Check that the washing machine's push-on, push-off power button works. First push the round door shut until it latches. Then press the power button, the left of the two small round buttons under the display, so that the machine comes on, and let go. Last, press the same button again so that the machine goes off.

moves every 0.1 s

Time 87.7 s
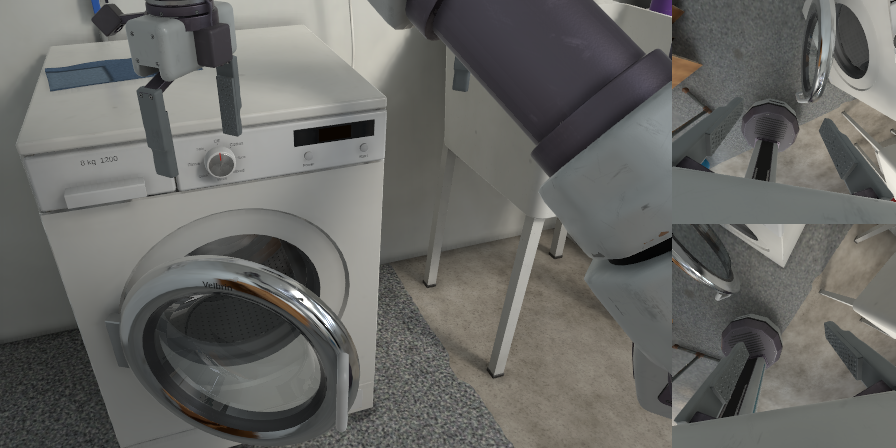C534 R551575462500600500545500589104e609491447 L461572390500600500545500589104e499501338

R500500499 L501501499
R499506500500500502500
R497514502500499505500
R494527506500498508500
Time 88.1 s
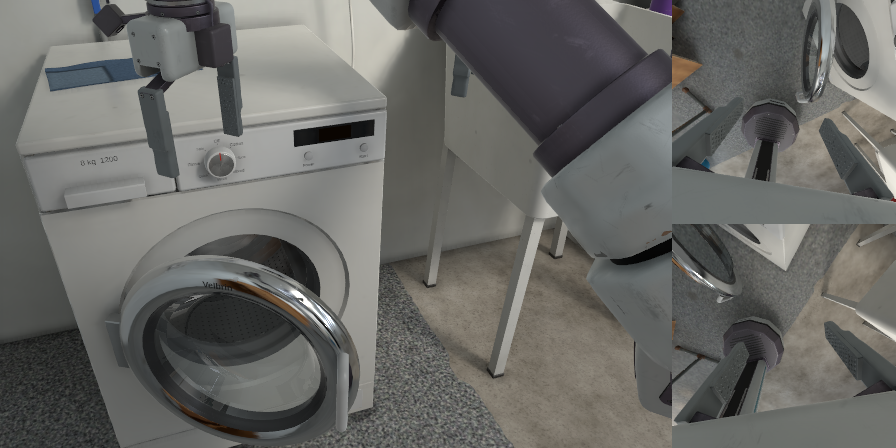C534 R550579463496600500544502590104e611493449 L461572390500600500545500589104e499501339

R491538510501497512500
R488548510501496515500
R487553508500496517500 L501500499
R486555502500496518500
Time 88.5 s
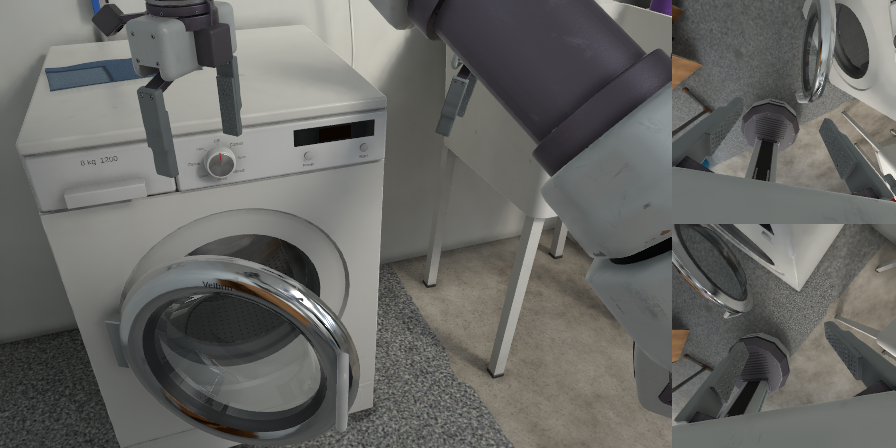C534 R545599467475597499538511592104e620510459 L461572390500600500545500589104e499501339

R487554496500496517500
R486554489500497516500
R486552483500497515500
R487545479500497513500
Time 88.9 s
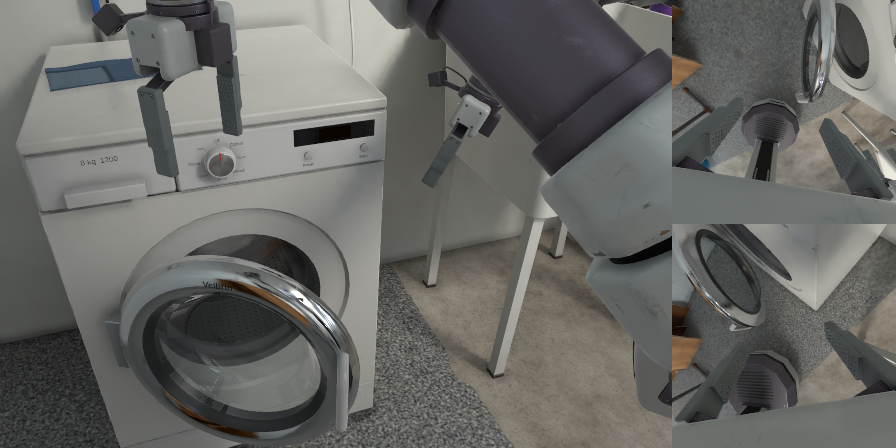C534 R540621462455589497530519594104e629537466 L461571390500600500545500589104e499501339

R490534479500498510500
R491526481500499507500e510552498 Le501500501
R490526479500499506500e507556496
R488530471500499507500e503559492
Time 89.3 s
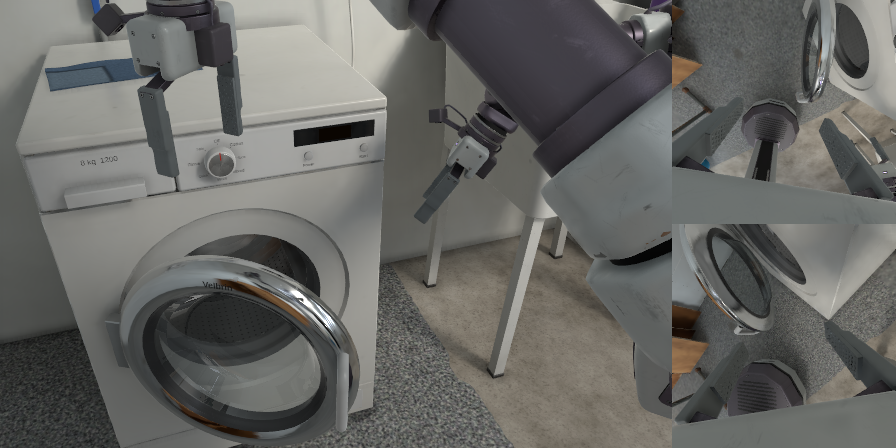C534 R536632454446584496526522594104e633560465 L461571390500600500545500589104e499501339

R487535463500499507500e502561488
R486535457500499506500
R485532455500500505500
R484530452500500504500
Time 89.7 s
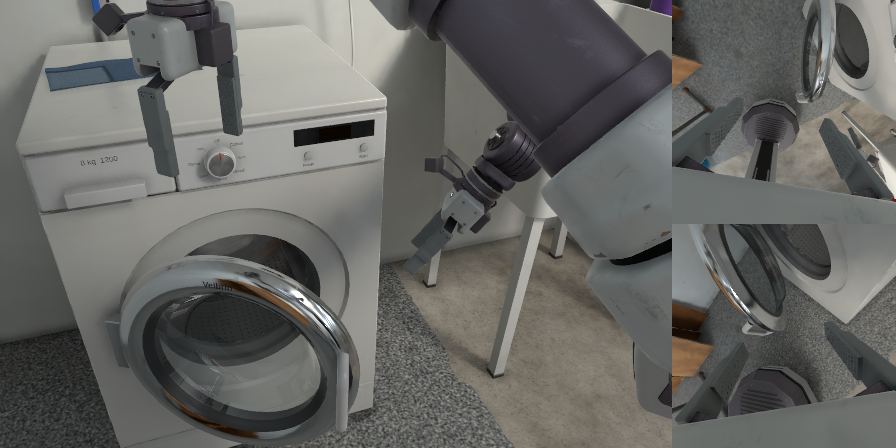C534 R529646436439579495523524594104e632585459 L461571390500600500545500589104e499501339

R484527451501501503500
R483524452502501502500
R482523451502502501500
R480521452503503500500
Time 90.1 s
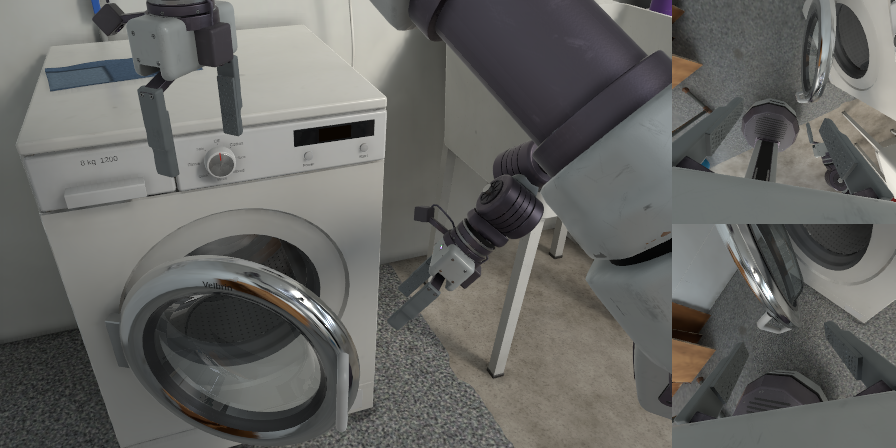C534 R522656417437578498525522594104e624608448 L461571390500600500545500589104e499501339

R478519451503503499500
R475517452505504499500e462546453
R472515455506505498500e467541449
R474512462506505497500e465520474
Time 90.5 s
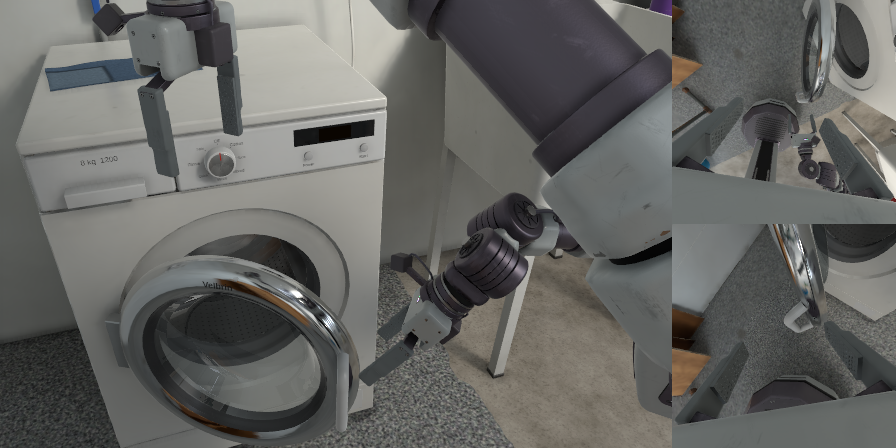C534 R511663397439579507531515594104e609628429 L462571390500600500545500589104e499501339

R477509474506505497500e455498507
R480509481506505497500e449492512
R473509483508506497500e444500491
R462508482511508495500e438506469
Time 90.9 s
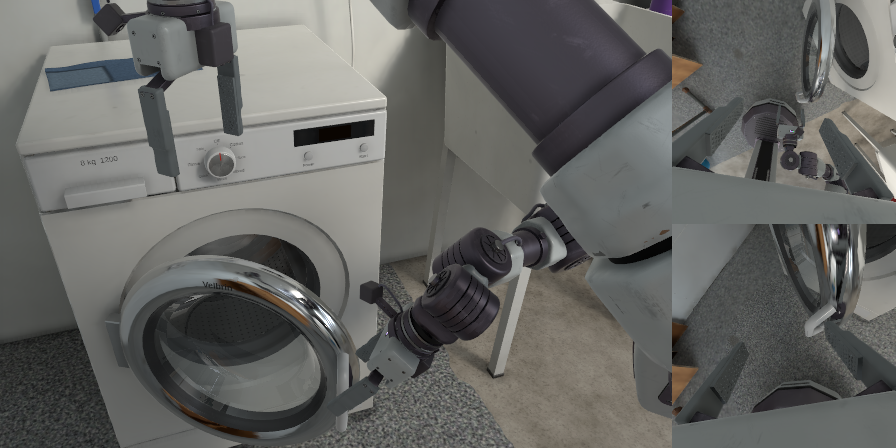C534 R500666389444580521539503592104e588627429 L462571390500600500545500589104e499501339

R457506489513509495500e440504463
R460503499513509495500e447497469
R470501511510507496500
R481500519507505497500
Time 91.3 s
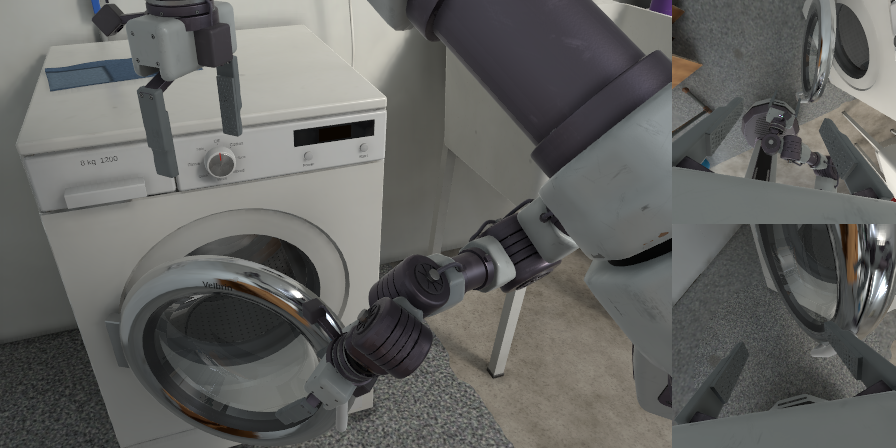C534 R485667391453579540549486586104e566627417 L461572390500600500545500589104e499501339

R494500524504503499500
R502500527
R507501531
R509500536499500501500
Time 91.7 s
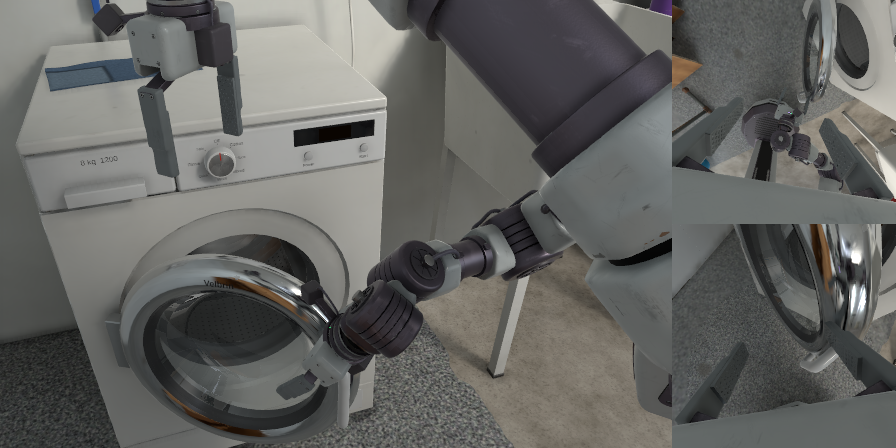C534 R486667402454578542550484585104e568625422 L461571390500600500545500589104e499501339

R509500541498500502500
R509500542498500502500
R507500543498500502500
R505499544498500501500
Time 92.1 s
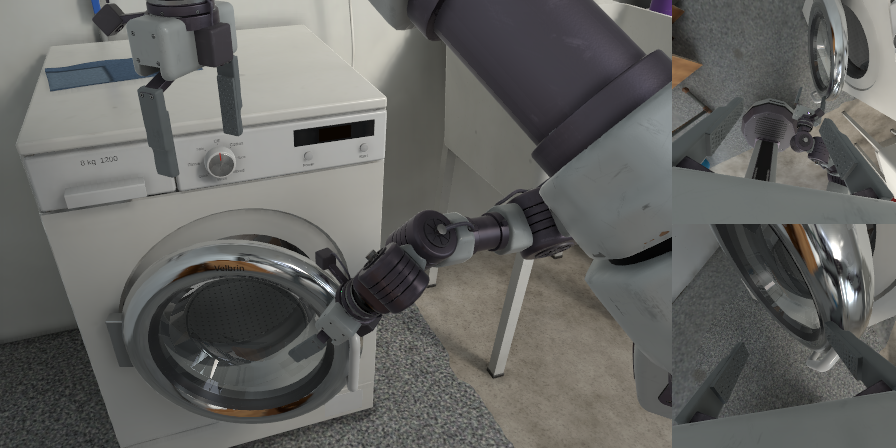C534 R489666420452578540551488585104e579623432 L461571390500600500545500589104e499501339

R502499543498500501500
R501500543498500502500e516493514
R499499541498500502500e511490516
R497499538e507491513
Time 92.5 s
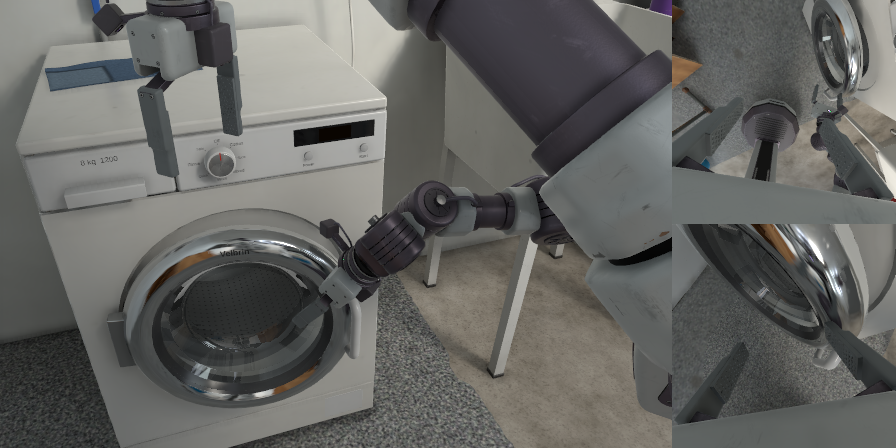C534 R489666438450579537551492586104e586621438 L461571390500600500545500589104e499501339

R497500529499500501500e504493509
R497499520e502494508
R498499514
R498500511
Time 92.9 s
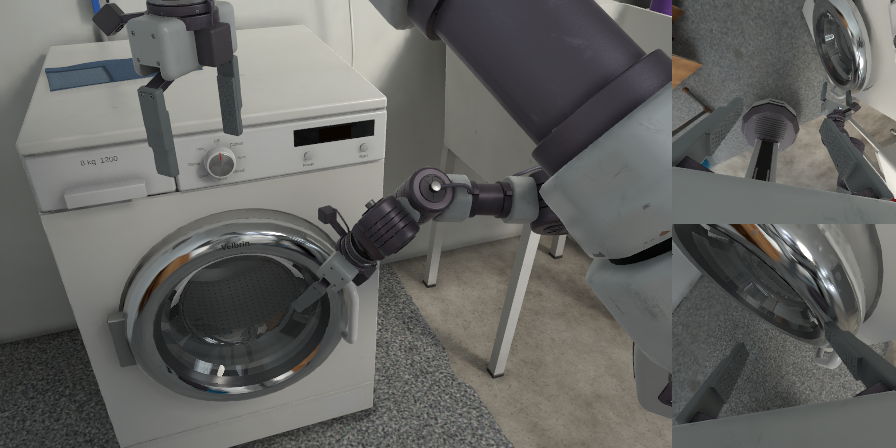C534 R488666446450579536551493586104e587619441 L461571390500600500545500589104e499501339

R497500512500501501500
R496500513
R496500516500500501500
R495500518
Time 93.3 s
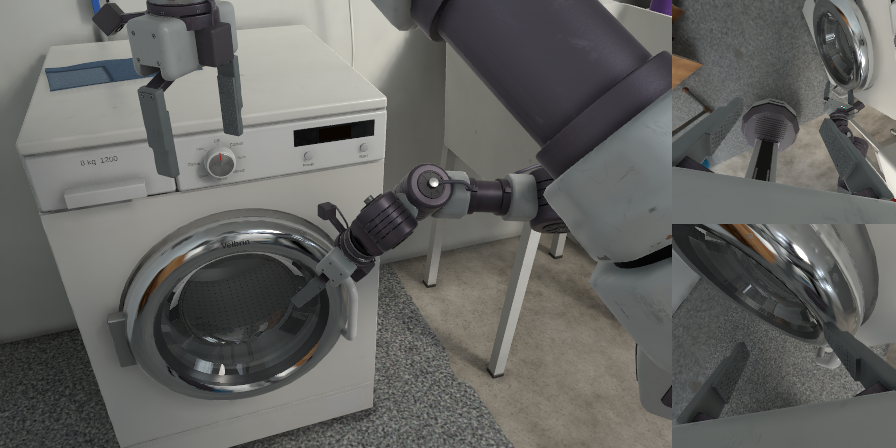C534 R487666448450579535551495586102e587618441 L462571389500600500545500589104e499501339

R495500517
hold
hold
R497500507
hold
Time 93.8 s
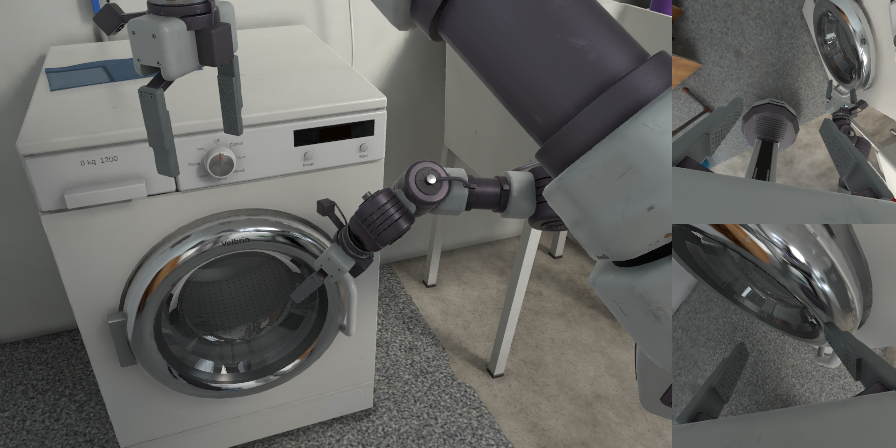C534 R487665451450579536552495585102e587618442 L462571390500600500545500589104e499501339

R497499506501499501460
R499495503503500502460
R500488498505501504460
R502479492507504506460
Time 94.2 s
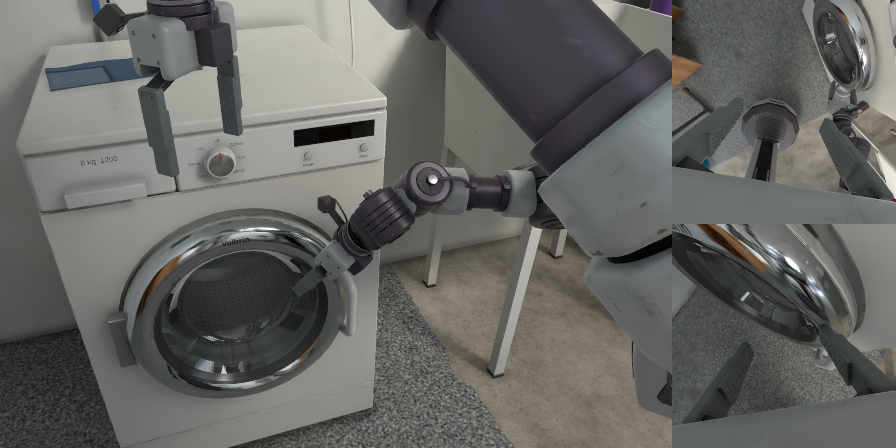C534 R487663452449577539554494584084e588617443 L461572390500600500545500589104e499501339

R505471492509507508460
R505462497510508510460 L501500498
R504458504511509510460
R503455511511510510460
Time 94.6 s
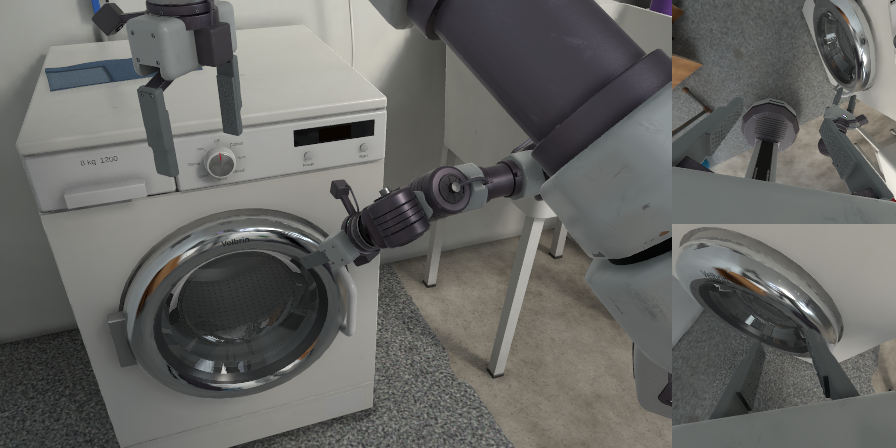C534 R488649451445564554564490576048e587606453 L462571390500600500545500589104e499501339

R503454515511510509460
R503455518511510509461 L500501498
R501456520511510510500
R498458524511510510500e484471508
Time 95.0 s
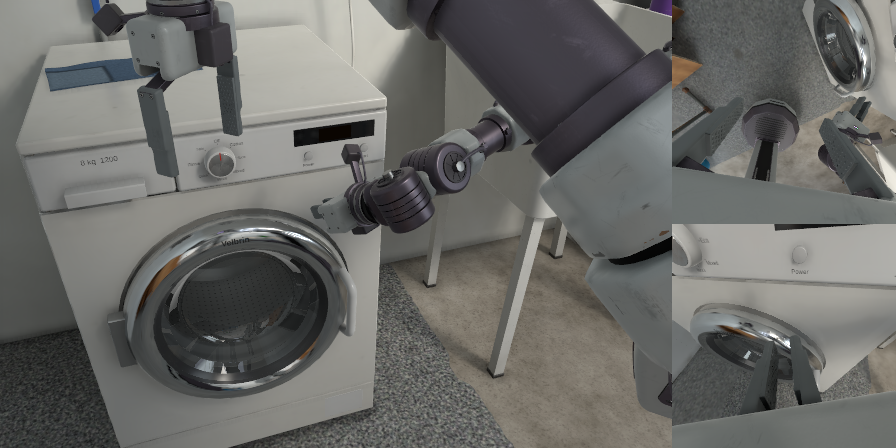C534 R489629459447546571576489564012e577586463 L461571390500600500545500589104e499501339

R497463523510509509500e486477505
R496472521509509508500e485481502
R495479519509508507500e484483500
R496487513507506505500
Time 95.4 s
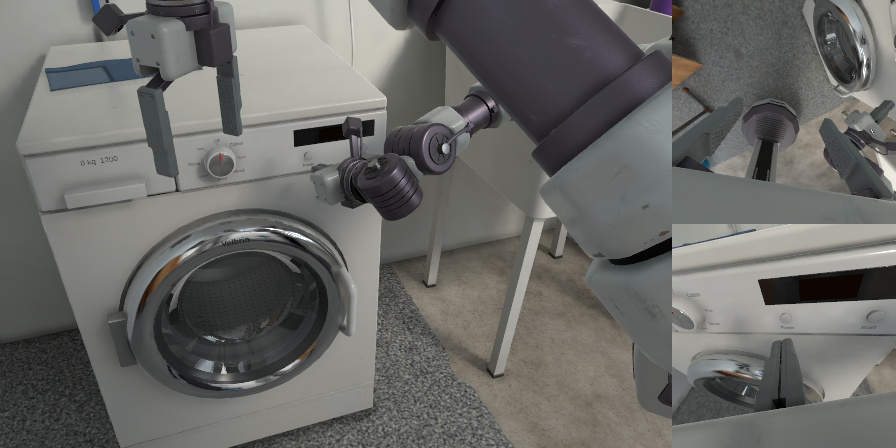C534 R488617468452529583584491553000e571577464 L461571390500600500545500589104e499501339

R497492508504503504500
R499497503502502502500
R500499500
L501501499
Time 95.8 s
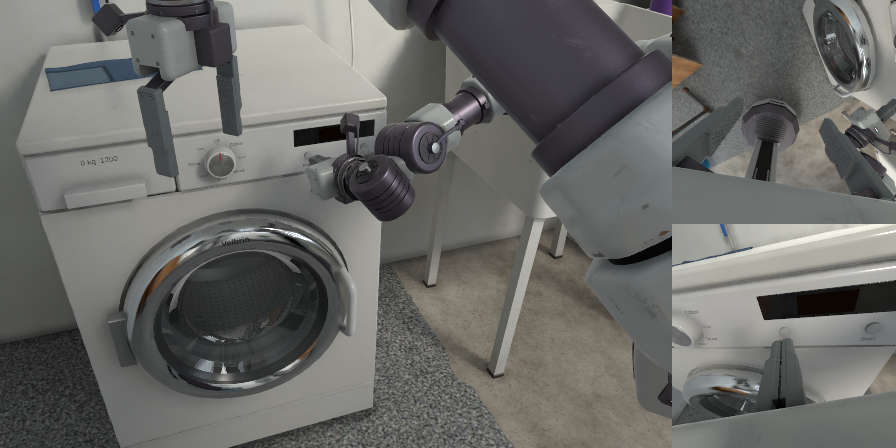C534 R487615470454524585587492549000e569575463 L461571390500600500545500589104e499501339

hold
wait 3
R501501498
hold
hold
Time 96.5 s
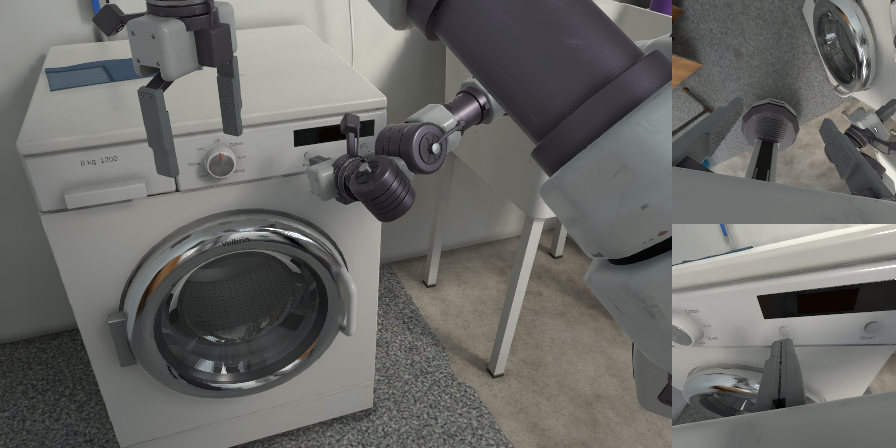C534 R487615470454524585587492549000e569575463 L461572390500600500545500589104e499501339

hold
R498502503
R495503508
R493503510
R494503509
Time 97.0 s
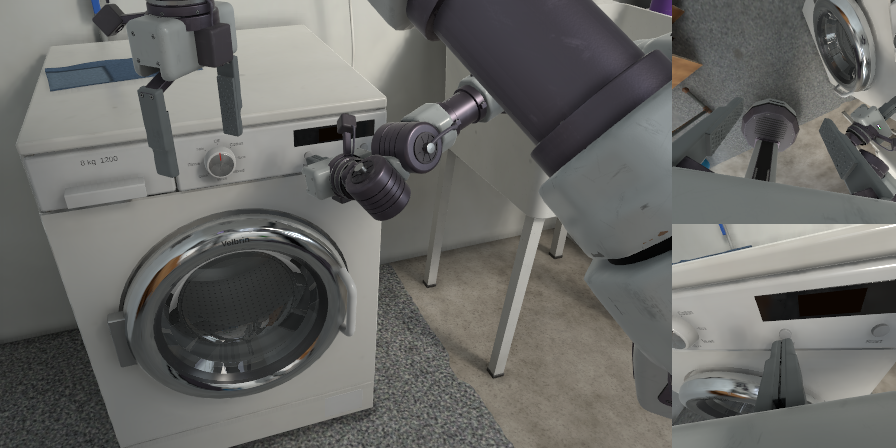C534 R485616473454524585587492549000e568574463 L461572390500600500545500589104e499501339

R495502507499499500500
R496502506
R497502505
R498502504
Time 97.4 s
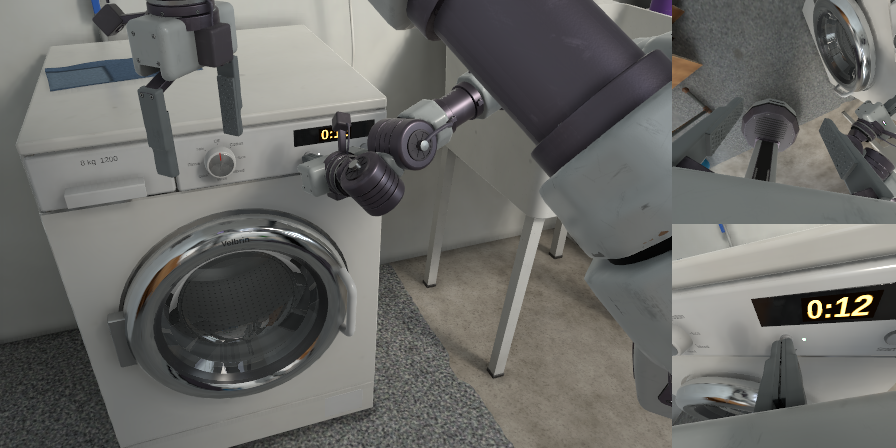C534 R484617476453525585586492550000e568573464 L461572390500600500545500589104e499501339

hold
R500501501
R502499496
R505498491
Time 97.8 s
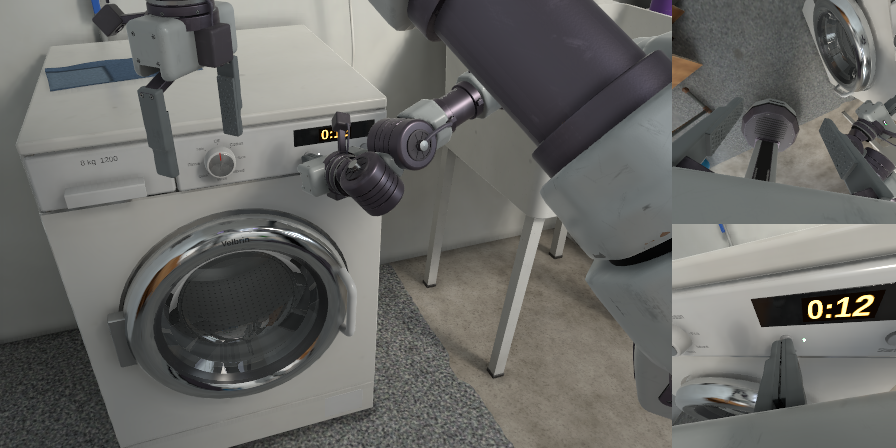C534 R484617476453525585586492550000e568573464 L461572390500600500545500589104e499501339

R507497489
R506497489 L501500498
R504498493
hold
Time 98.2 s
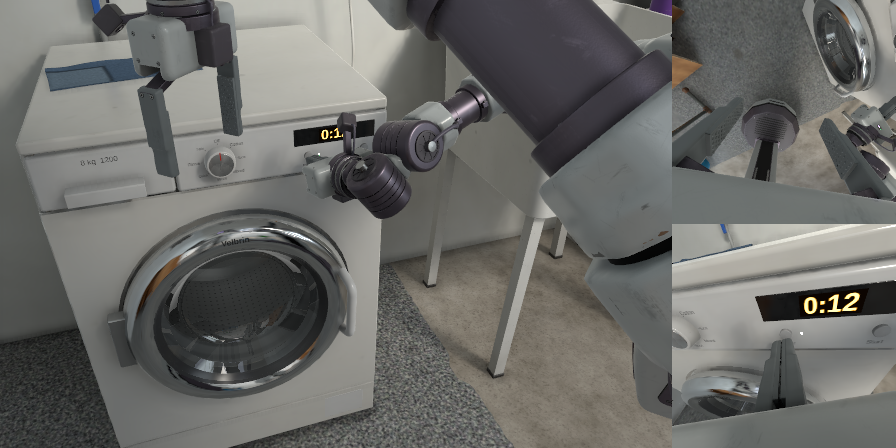C534 R486615472453525585586492550000e569575464 L461572390500600500545500589104e499501339

hold
hold
R497502504
R495503508
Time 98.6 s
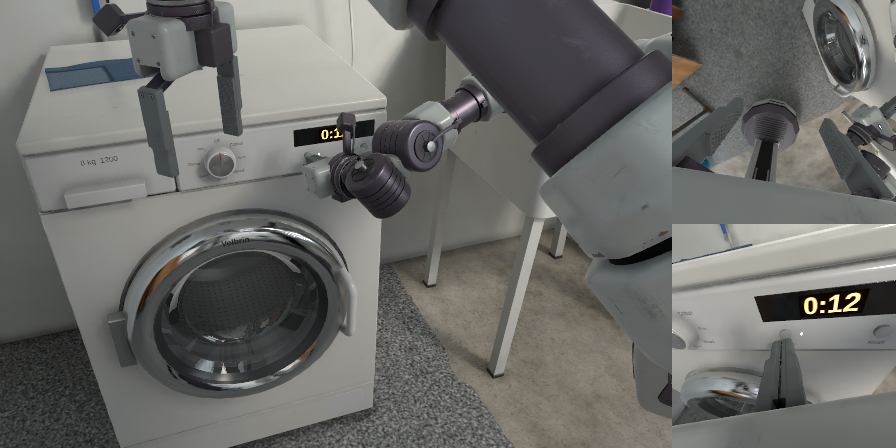C534 R485616473453525585586492550000e569574464 L461572390500600500545500589104e499501339

R495503509
R496502506
R497502504
R498501503
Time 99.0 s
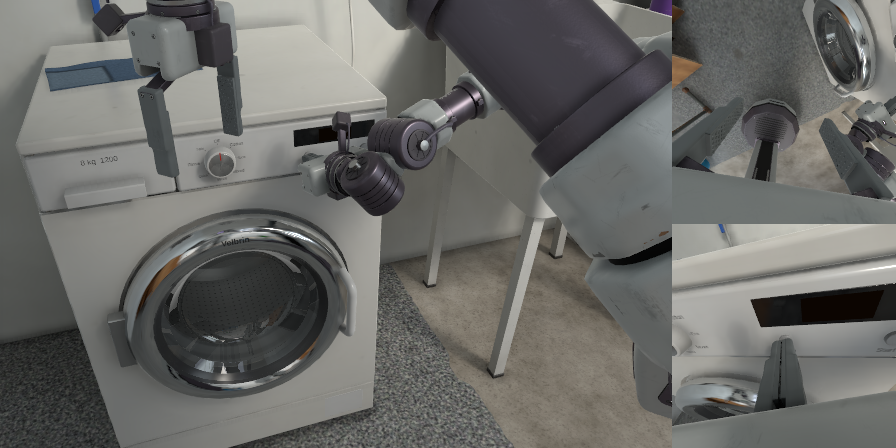C534 R484616476453525585586492550000e568573464 L462571390500600500545500589104e499501339

R498501502
R499501500
R503499495
R506497488
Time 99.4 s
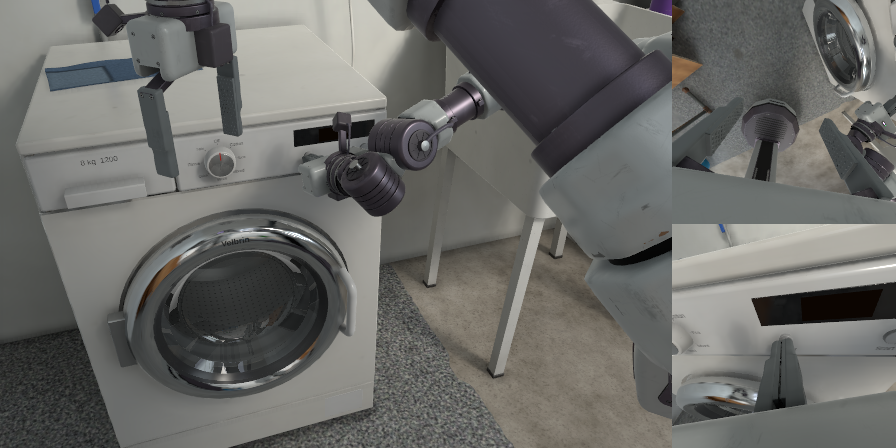C534 R484616475453525585586492550000e568573464 L461572390500600500545500589104e499501339

R511495481
R512495475500499500540
R507500469499496500540
R500507463497494500540
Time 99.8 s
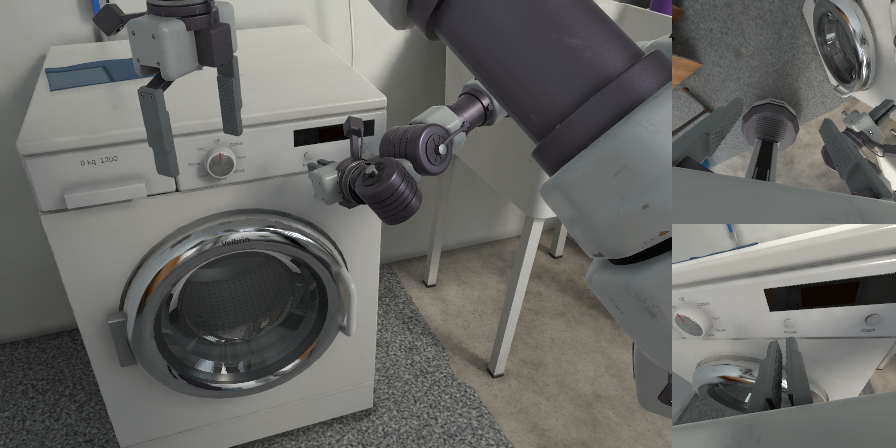C534 R488615464450526583584493553012e569576463 L461572390500600500545500589104e499501339

R497510461496493499540
R497510463496493499540
R498509466496493500540
R497508471497494500540
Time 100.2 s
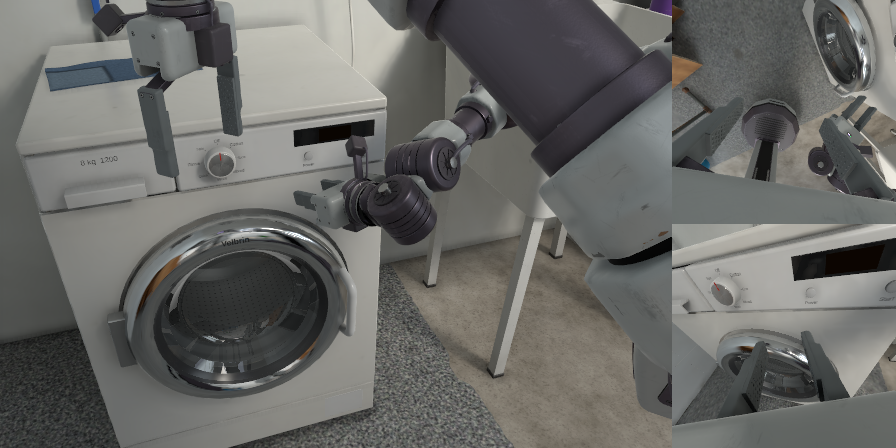C534 R486619450442531575579496562048e565580460 L461572390500600500545500589104e499501339

R498507476497495499540
R498506480498496499540
R499504486498497500540
R499502490499498500533
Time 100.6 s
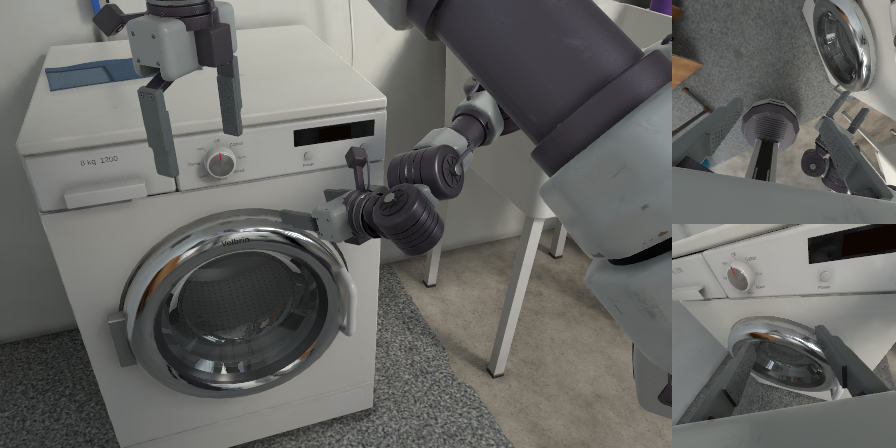C534 R485621443439534571575497566084e563582459 L461572390500600500545500589104e499501339

R500501494
hold
hold
hold
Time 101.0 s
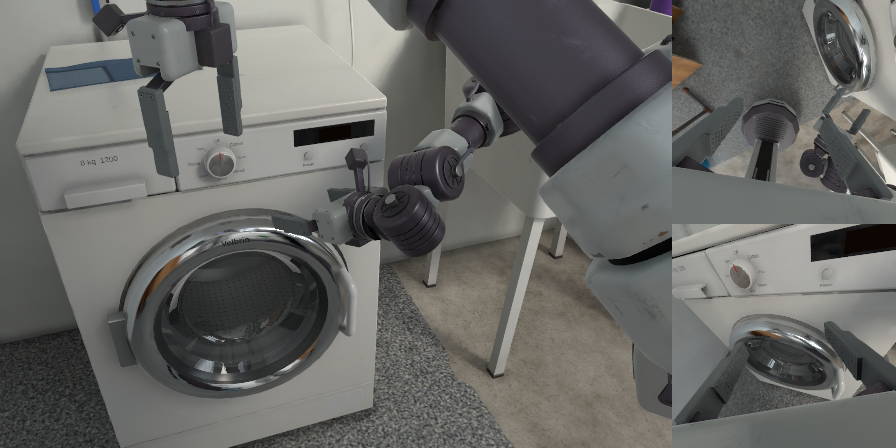C534 R485621442439535571575497566104e563583458 L461572390500600500545500589104e499501339

hold
hold
hold
hold
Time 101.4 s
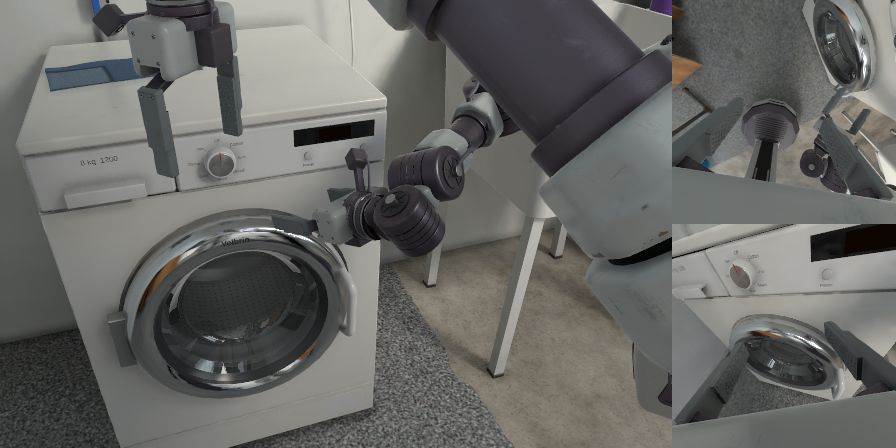C534 R485621442439534571575497566104e563583458 L461572390500600500545500589104e499501339

hold
hold
hold
hold
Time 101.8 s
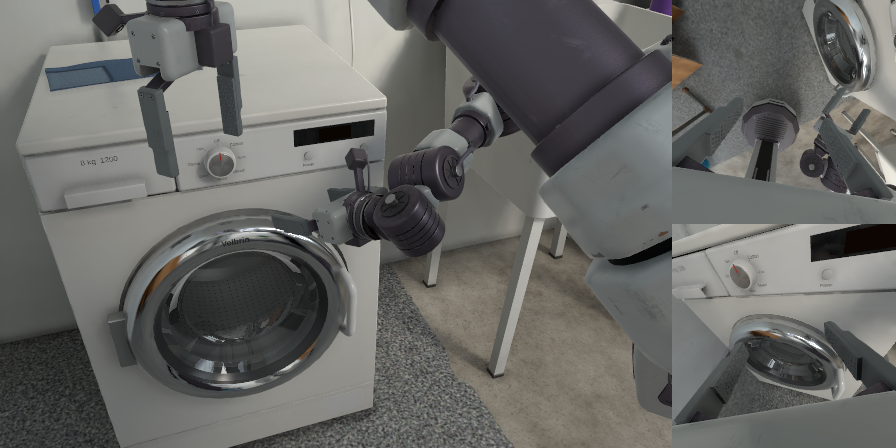C534 R485621442439534571575497566104e563583458 L461572390500600500545500589104e499501339

done
